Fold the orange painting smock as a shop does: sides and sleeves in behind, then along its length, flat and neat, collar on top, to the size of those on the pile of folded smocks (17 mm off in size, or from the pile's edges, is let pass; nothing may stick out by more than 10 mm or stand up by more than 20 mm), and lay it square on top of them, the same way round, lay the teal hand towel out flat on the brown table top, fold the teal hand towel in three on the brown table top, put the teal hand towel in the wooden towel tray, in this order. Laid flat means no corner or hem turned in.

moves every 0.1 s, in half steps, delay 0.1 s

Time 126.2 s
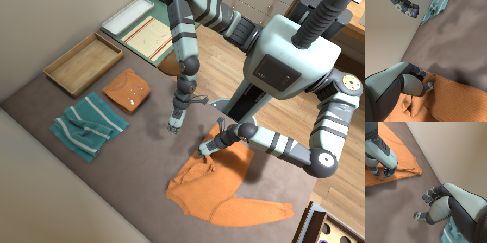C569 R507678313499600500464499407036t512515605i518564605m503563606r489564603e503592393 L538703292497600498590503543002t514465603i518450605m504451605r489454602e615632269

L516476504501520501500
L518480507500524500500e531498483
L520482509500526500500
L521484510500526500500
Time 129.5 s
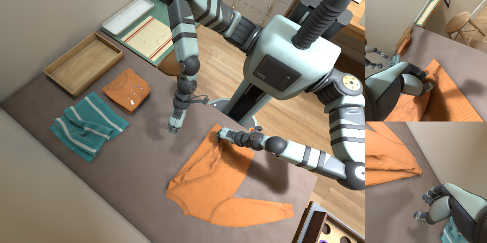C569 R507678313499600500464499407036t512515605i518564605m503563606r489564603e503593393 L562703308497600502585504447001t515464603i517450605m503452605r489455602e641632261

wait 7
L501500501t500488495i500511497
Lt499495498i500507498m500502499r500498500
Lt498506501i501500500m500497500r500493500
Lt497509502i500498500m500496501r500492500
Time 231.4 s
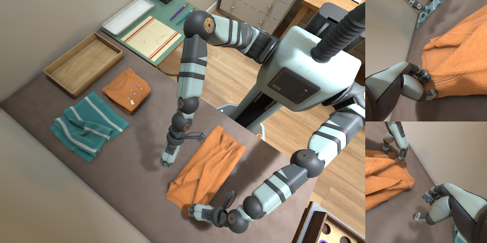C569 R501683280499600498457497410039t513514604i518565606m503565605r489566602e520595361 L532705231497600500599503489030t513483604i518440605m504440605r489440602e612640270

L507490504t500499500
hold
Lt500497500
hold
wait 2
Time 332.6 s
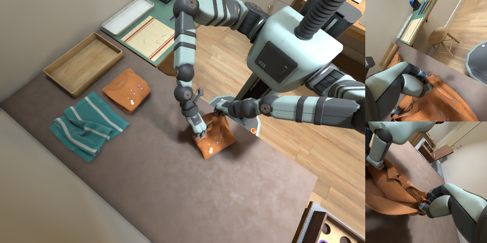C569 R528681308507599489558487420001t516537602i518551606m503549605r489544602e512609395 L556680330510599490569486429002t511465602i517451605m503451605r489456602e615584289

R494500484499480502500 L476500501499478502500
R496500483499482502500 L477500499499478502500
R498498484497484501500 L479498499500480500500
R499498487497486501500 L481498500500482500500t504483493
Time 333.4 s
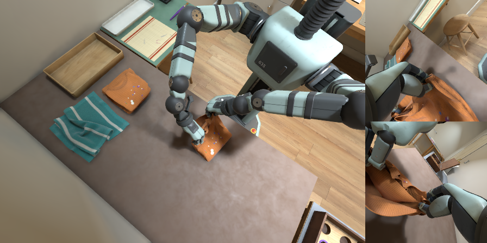C569 R526682302508599489574486435000t517537602i518551606m503549605r489544602e515611386 L547680329512599493585486449001t511465603i517451605m503451605r489457602e611585292

Lt504483492m501507497r500501500
Li500513495
hold
Lt504482492
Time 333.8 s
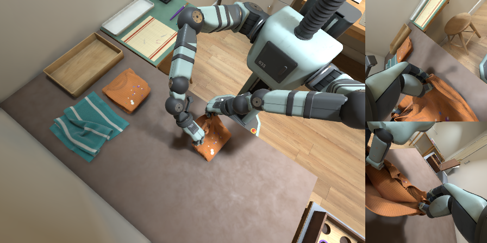C569 R526682301508599489575486435000t517537602i518551606m503549605r489544602e516611386 L547681330511599493585487449001t511465603i518452605m504452605r489457602e610585293

hold
L503498499
hold
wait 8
B505495496
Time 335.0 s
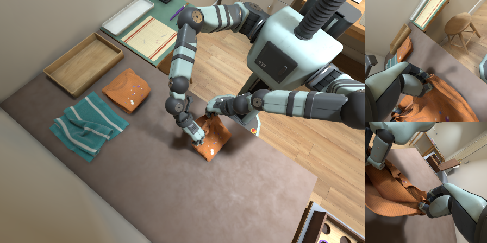C569 R526682301508599489575486435000t517537602i518551606m503549605r489544602e516611386 L547680329511599493585487449001t512465603i518452605m504452605r489458602e610585292

B514485490
L497500501499500497500 B524475483
B531467477
R491502504 B537460472
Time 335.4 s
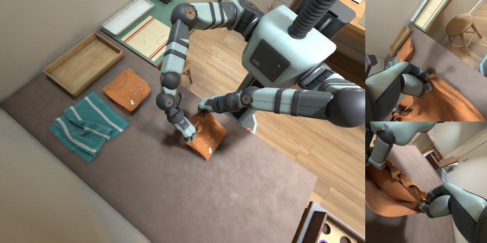C569 R514681306507599489572487432000t517537602i518551606m503549605r489544602e508611389 L535680333511599493583486446001t512465603i518452605m504452605r489458602e600585294

L500500504 B540456470
B541456469
B539458471
B534463474
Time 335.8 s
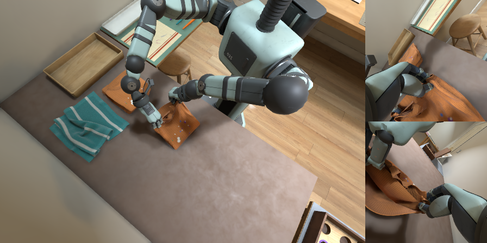C569 R479682321507599488566486426000t517537602i518551606m503549605r489544602e483611404 L504681346511599491578486439001t512465603i518452605m504452605r489458602e566585300

B528470479
B520479484
B511488491
hold
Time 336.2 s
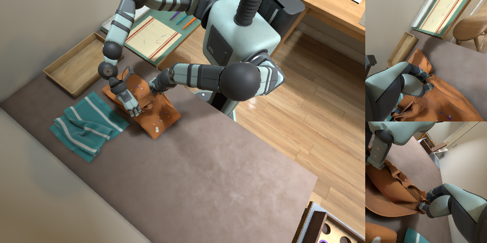C569 R459682332506599487561486422000t516537602i518551606m503549605r489544602e466611416 L485681356511599490574485434001t512465603i518452605m504453605r489458602e542584307

hold
hold
hold
hold
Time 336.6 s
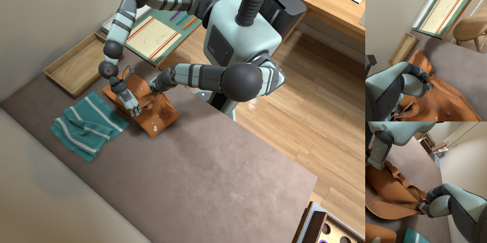C569 R460681332506599487561487422000t516537602i518551606m503549605r489544602e465611417 L486680355510599491574486434001t512465603i518452605m504453605r489458602e540584307

hold
hold
hold
hold
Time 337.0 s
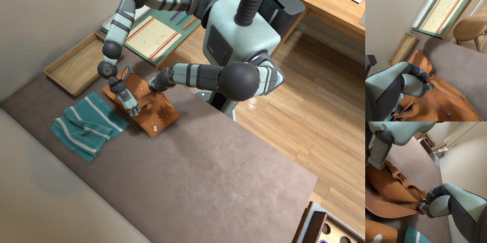C569 R459682332506599487561486422000t516537602i518551606m503549605r489544602e465611417 L485681355511599491574486434001t512465603i518452605m504453605r489458602e540585308

hold
hold
hold
hold
R504494502 L501494503
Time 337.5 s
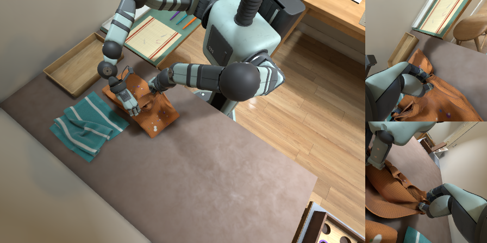C569 R459682332506599487561486422000t516537602i518551606m503549605r489544602e465611417 L485681355511599491574486434001t512465603i518452605m504453605r489458602e540585308

R503488503 L501490503
R500482504497500501500 L500486504
R500476504497498503500 L499480508500498500500
R499468508 L495472513
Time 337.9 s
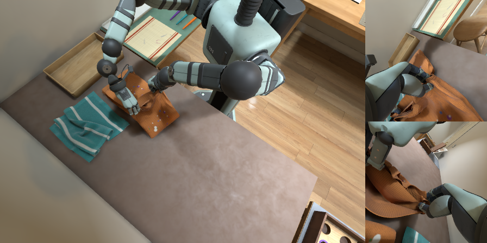C569 R459679332505599486561486422000t516537602i518551606m503549605r489544602e465610418 L485678356511599491574486434001t512465603i518452605m504453605r489458602e541584308

R497464512498498504500 L491468516
R494464515498498504500 L488468519499498502500
R491466518499498502500 L485468522499496502500
R483470521502496501500 L481470525
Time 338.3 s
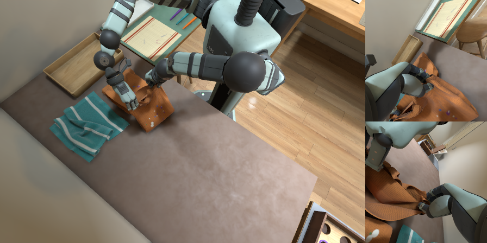C569 R458671335503599485563487424000t517537602i518551606m503549605r489544602e466604421 L482671360510599491576486436001t512465603i518452605m504453605r489458602e542580312

R480474522 L478474523502498501500
R478476523503498503500 L475478524501496503500
R475478524504498506500 L474480526501496503500
R474480526505498504500 L474482528501498503500
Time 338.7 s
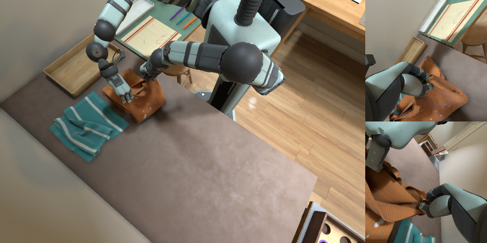C569 R453666340502599487565489425000t517537602i518551606m503549605r489544602e467602423 L477667365510599492577487438000t512465603i518452605m504453605r489458602e540579316

R474486526505498504500 L474486528
R472492526505498504500 L472492527503500503500
R472496526503500503500 L472496527503500503500
R472498527505500504500 L472500527503500503500
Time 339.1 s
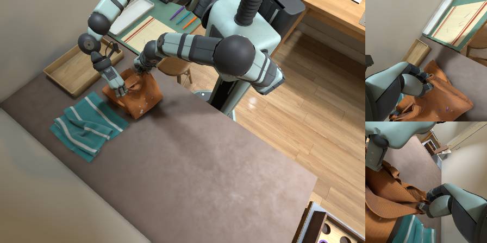C569 R447664346499600491566493425000t517537602i518551606m503549605r489544602e467599424 L470664371508599494578490438000t512465603i518452605m504453605r489458602e537580321

R471500529505500504500 L471504529503500503500
R472504527505500504500 L472506527502500505500
R472506527505500504500 L472506527502500505500
R472508525505500504500 L474508528503500503500
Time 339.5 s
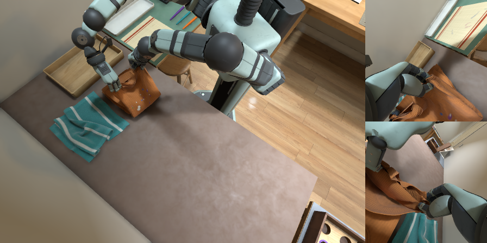C569 R440665352497600494566498425001t517537602i518551606m503549605r489544602e468598425 L463665378505600495578493438000t512465603i518452605m504453605r489458602e532583326

R472512526504500506500 L474510526503500503500
R475516524 L475516524503500503500
R476520523503500503500 L476520523502500505500
R477526519503500503500 L477526519502500505500
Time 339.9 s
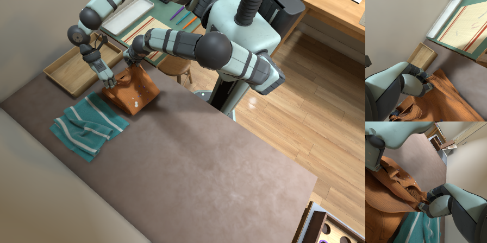C569 R433669358494600496566501425001t517537602i518551606m503549605r489544602e467599425 L457669384503600497578496437000t512465603i518452605m504453605r489458602e527587331

R480526518503500503500 L480528518503500503500
R482530517503500503500 L482530517503500503500
R482530517503500503500 L482530517503500503500
R485532516 L482532517503500503500
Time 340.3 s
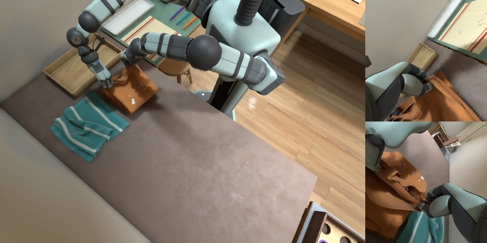C569 R428675362492600499566505425001t517537602i518551606m503549605r489544602e466603424 L452675388501600499578499437000t512465603i518452605m504453605r489458602e522593335

R486532514501500503500 L483534515503500503500
R486534514 L487534512503500503500
R489532511502500501500 L490532509503500503500
R493528508502500501500 L493528508503498503500e487532501
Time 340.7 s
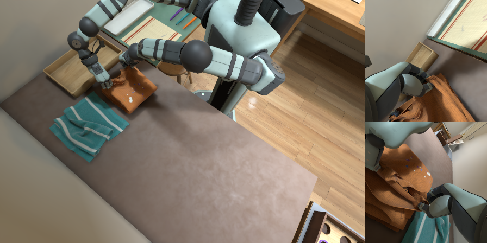C569 R424684366491600500566506425001t517537602i518551606m503549605r489544602e464609423 L447684391499600501578502437000t512465603i518452605m504453605r489458602e518601338

R496522505 L496522505e489528500
R498514504 L498514504501500503500m500506498
R501508503 L501508503
hold
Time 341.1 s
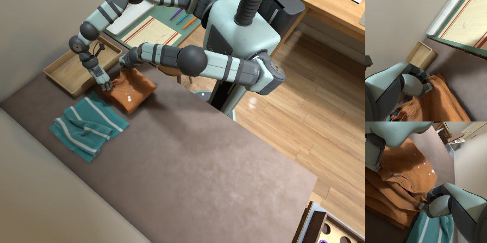C569 R422688367490600500566507425001t516537602i518551606m503549605r489544602e463611423 L446688392497600502578504438000t512465603i518452605m504453605r489458602e516605338

L503500499m500506497
Lt503482492i499514495r500501500
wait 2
Lm501506498
Lt503482492i497514494m501506498
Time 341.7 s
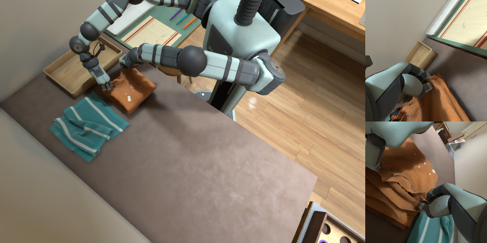C569 R423688367490600500566507425001t517537602i518551606m503549605r489544602e463611423 L446688392497600502578504438000t512465603i519452606m503454604r489458602e516605338

hold
Lr500501500
Lt503481491i499515494
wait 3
R502500501 L502500501
R499502502 L501504503
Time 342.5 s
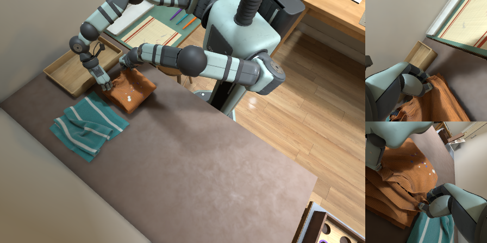C569 R423688367490600500566507425001t517537602i518551606m503549605r489544602e463611423 L446688392497600502578504438000t512465603i517452606m504455605r489459602e516605338

R498506504501498498500 L500508504
R498510506 L498508506
R496512505501498498500 L498510506
R498512504499498497500 L500512506
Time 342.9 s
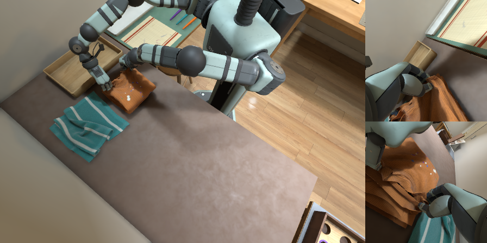C569 R421690368492600500567506426001t517537602i518551606m503549605r489544602e463615422 L445690393497600502578504438000t512465603i517452606m504455605r489459602e515607339

R497512503499498497500 L500514506
R497514503 L500516506e492524503
R499516502501498498500 L500518506e490532498
R497516503m500494498 L498522504e492530499
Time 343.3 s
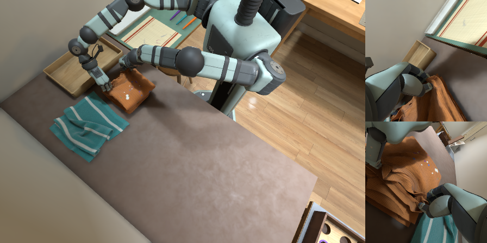C569 R421692368493600500568504427001t517537602i518551606m503549605r489544602e462618421 L445692394497600502578504438000t512465603i517452606m504455605r489459602e515609340

R497516503502500496500 L498524504e495522502
R497518503 L500524504e495520502
hold
hold
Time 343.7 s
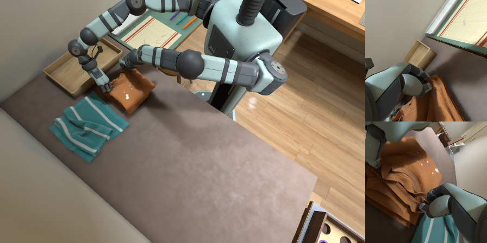C569 R421693368495600500569503427000t516537602i518551605m503548605r489544602e462621419 L445692394496600502578504438000t511465603i517452606m504455605r489459602e514612340

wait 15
L500524504
hold
hold
hold
hold
hold
hold
hold
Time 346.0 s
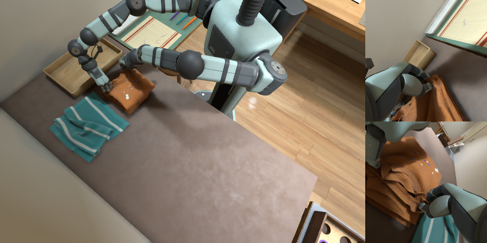C569 R420693368495600500569503427000t516537602i518551605m503548605r489544602e462622419 L445692395496600502578504438000t511465603i517452606m504455605r489459602e514612340

hold
hold
hold
L500524504
hold
hold
hold
hold
hold
hold
hold
hold
hold
hold
hold
Lt504481492
hold
hold
hold
Lm500506497
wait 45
R498514504 L503520503
R498510504 L503516503
R498504504 L501510503
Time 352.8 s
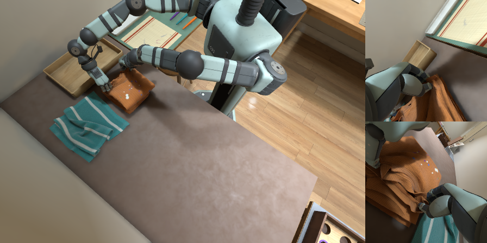C569 R420693368495600500569503427000t516537602i518551605m503548605r489544602e462621419 L444692395496600502578504438000t511464603i517451606m503455605r489459602e514612340

R498498504 L503504503
R500492504 L503498503
R501488503 L504494502
R504484502 L504488502r500501500
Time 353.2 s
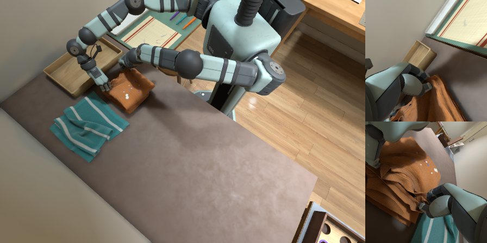C569 R420692368496600500569503427001t516537602i518551605m503548605r489544602e462620420 L444691395497600502578503438000t511464603i517451606m503455605r489459602e514611340

R504482502 L504486502i499516493
R500484504 L498486504
R495490507 L495490507t504481491
R494500509 L495500507
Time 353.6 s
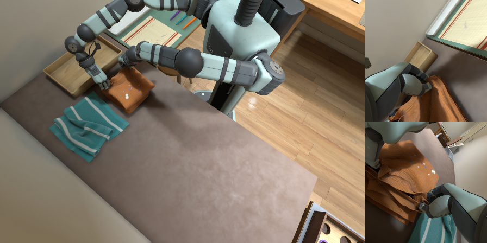C569 R419689369495600500568503427000t516537602i518551605m503548605r489544602e462617420 L444689396497600502578504438000t511464603i515451606m503455605r489460602e515609340

R497508507 L496508505
R498508504 L497508503
R502506501 L500506500
L503504499
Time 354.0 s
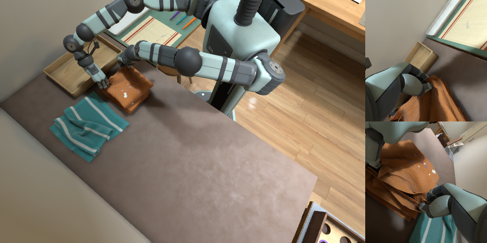C569 R417690371495600500568503427000t516537602i518551605m503548605r489544602e462620420 L442690397497600502578504438000t511464603i515451606m503455605r489460602e514611342

R504500500
hold
hold
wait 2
R506500500
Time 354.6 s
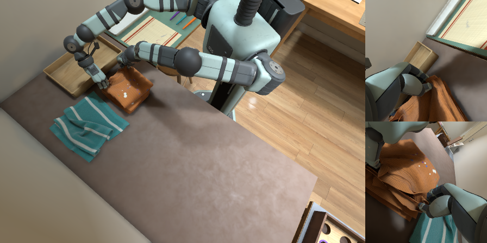C569 R418690370495600500569503427000t516537602i518551605m503548605r489544602e462620420 L442690397497600502578504438000t511464603i515451606m503455605r489460602e514611342

L504500500
hold
R504498500 L503500499
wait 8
R504500502t499515493i499486495 L503502499t504482492i502516494
R502502501t498508497i499490497m501497498r500502500 Lt504489495i502512495m501503498r500498500
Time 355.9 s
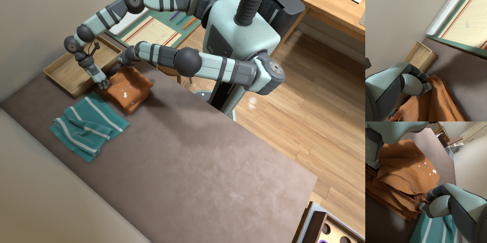C569 R418690370495600500568503427000t516537602i518551605m503548605r489544602e462619420 L442691397497600502578504438000t511464603i515451606m503455605r489460602e514611342

Rt497497501i499496499m500501500r500506500 L502502501t502502500i502502498m501497500r500492500
R504500502t496491502i499500500m500503500r500508500 Lt501508501i500498499m500494500r500490500
Rt496491502m500503500 L502500501t501509501i500497499m500494500
Rt497492501 Lt501509502m500494501r500494500
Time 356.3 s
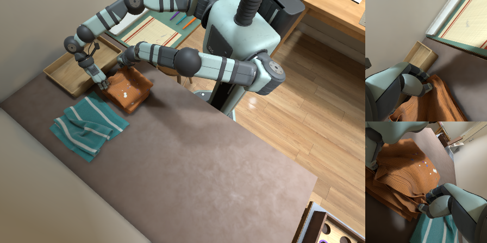C569 R418691371495600500569503427005t515533603i518550606m503550605r489548602e462620420 L442691397497600502578504438002t512466603i517450605m504453605r489454602e514612342

Rt498496501i500501500 Lt501508502m500498501
Rt500499500i500501500m500501500r500501500 Lt501508501i500498500m500498500r500497500
Rt500498500i500503500m500503500r500503500 Lt501509501i500498501m500498500r500497500
R502496501t501500500i500502500m500501501r500501500 L503498499m500499500
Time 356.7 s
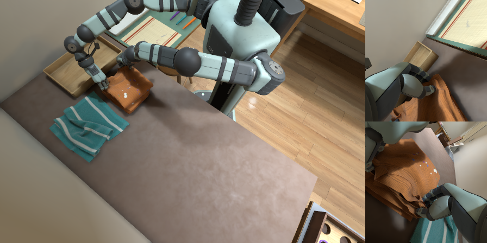C569 R418691371495600500568503427014t512526605i518551606m503552605r489552602e462620420 L442691397497600502578504438014t513474604i517447605m503447605r489448602e514612342

Rt500497500i500504500m500504500r500504500 L502498501t500510500i500496500m500496500r500495500
R504496502t500499500i500501500m500501500r500501500 L502496501t500507500i500498500m500498500r500498500e498508499
R504494502t500496500i500504500m500504500r500504500 L502496501t499509500i500495500m500495500r500495500e498508499
R502492501t500499500i500501500m500501500r500501500 L500494500t499505500i500498500m500498500r500498500e497508501
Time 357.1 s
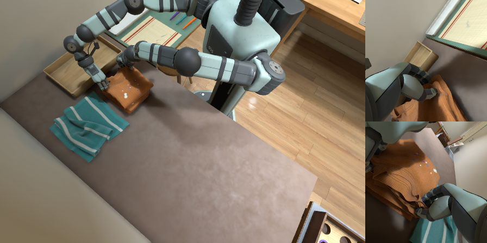C569 R417691371495600500569503427018t512524605i518555606m503555605r489555602e462620420 L442691398497600502578504438024t513481604i517444605m503444605r489444602e514612342

R502492501t500496500i500504500m500504500r500504500 L502492501t499507500i500495500m500495500r500495500
R504492502t500494500i500506500m500506500r500506500 L502492501t500506500i500495500m500495500r500495500
R504490502i500506500m500506500r500506500 L502490501t500502500
R503490503 L502490501t500497500
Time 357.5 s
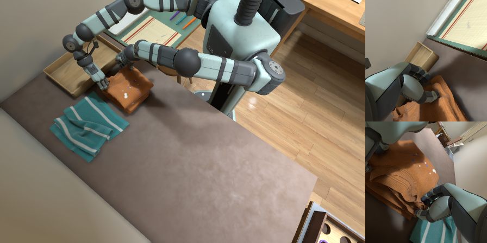C569 R417689371495600500569503427028t512519605i518560606m503560605r489560602e462619420 L441689398497600502578504438037t512488604i517439606m503439605r489438602e514612342

L503492499
R504496500 L503496499t500496500
hold
hold
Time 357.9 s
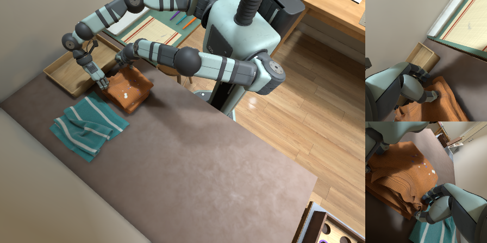C569 R417688371495600500569503427033t512517605i518562606m503562605r489563602e462619420 L441688398497600502578504438035t513485604i517437606m503437605r489437602e514611342

R504496502 L503498499
R504492502 L503492499
R504486500 L504486500
R506478500 L504478500501500503500
R506474500 L506474500502500505500
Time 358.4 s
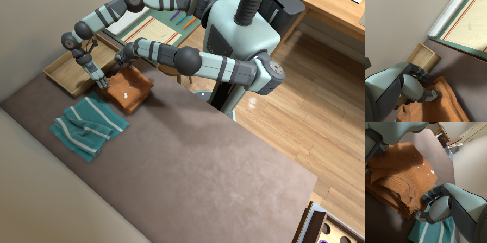C569 R417686371495600500568503427033t512517605i518562606m503562605r489563602e462617421 L441687398497600502578504438034t513484604i517437606m503437605r489437602e514610342

R506478500 L507476499503500503500
R506484500 L505484498
L503492499502500501500
R504496502
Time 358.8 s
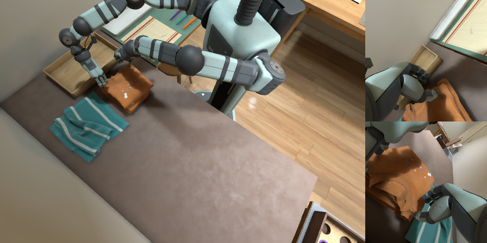C569 R417682371495600500569503427033t512517605i518562606m503562605r489563602e463615421 L442682398495600504578506438034t513484604i517437606m503437605r489437602e515607340

hold
hold
hold
hold
R502496501 L507494492499498502500
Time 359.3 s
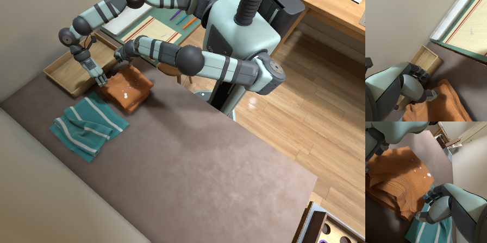C569 R417682371495600500569503427033t512517605i518562606m503562605r489563602e463615421 L442682398495600504578507438034t513484604i517437606m503437605r489437602e515607340

L513488484499494502500
R501494503498500499500 L520480471500490500500
R499492502 L526474463500486500500
R498490504498502499500 L530470452500482500500
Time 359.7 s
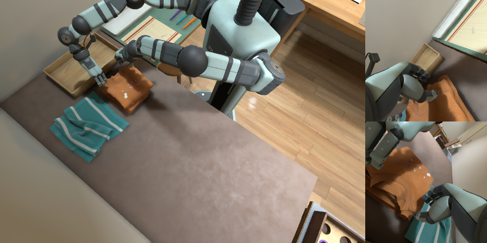C569 R416682372496600499568502427033t512517605i518562606m503562605r489563602e463615421 L444680393494600504582507443034t513484604i517437606m503437605r489437602e517604337

R498488506496504498500 L535472441500476500500
R495486507496506498500 L537480435500472500500
R496488505497506497500 L536490433500470500500e523480453
R497488503497508497500 L532496431500470500500e522488455
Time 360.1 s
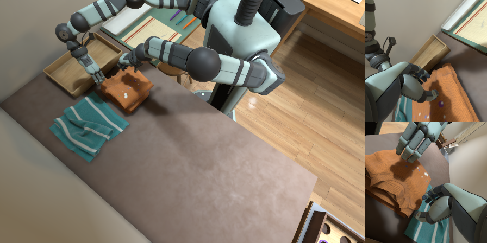C569 R414679373497600497566499425033t512517605i518562606m503562605r489563602e462616423 L452675378493600503592507462034t513484604i517437606m503437605r489437602e524595325

R497490503496508498500 L530498430500470500500e522488461
R497488503496510498500 L530498432498470499500
R497488503496510498500 L527498433498468499500
R499488502496510498500 L524500436500468500500
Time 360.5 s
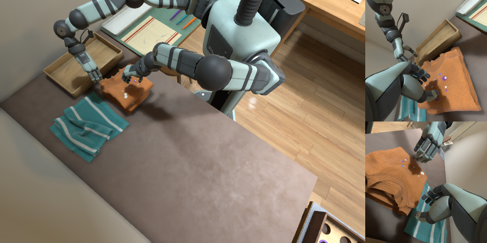C569 R413677373499600494560496420033t512517605i518562606m503562605r489563602e462616425 L458675363493600501598507484034t513484604i517437606m503437605r489437602e529591317

R497490501499512497500 L521498437500470500500
R498490499499512497500 L518498440500470500500
R498492499496512498500 L514498443500468500500
R497490501496512498500 L511500446499468502500
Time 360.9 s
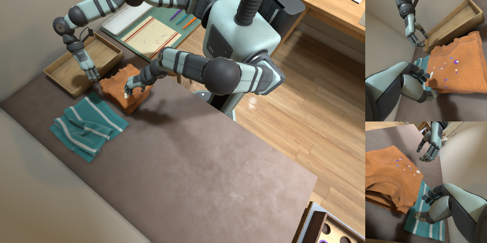C569 R412675373500600493554494416033t512517605i518562606m503562605r489563602e462616426 L461675352493600500600507505034t513484604i517437606m503437605r489437602e532589314

R497490503498514499500 L510500450497470501500
R499492502498514499500 L506502453498470499500e497508497
R500492500499514497500 L504504454500468500500
R498492499499514497500 L501510455500468500500
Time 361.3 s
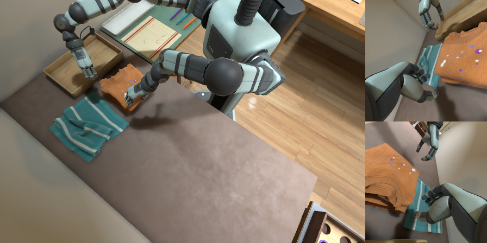C569 R410674374500600491545492411033t512517605i518562606m503562605r489563602e462614429 L462675341493600498596507528034t513484604i517437606m503437605r489437602e533589313

R496492498499514497500 L499512454500470500500
R496494498499516497500 L498514458500470500500
R498494499499516497500 L499514461500470500500
R500494500499514497500 L498512467500472500500
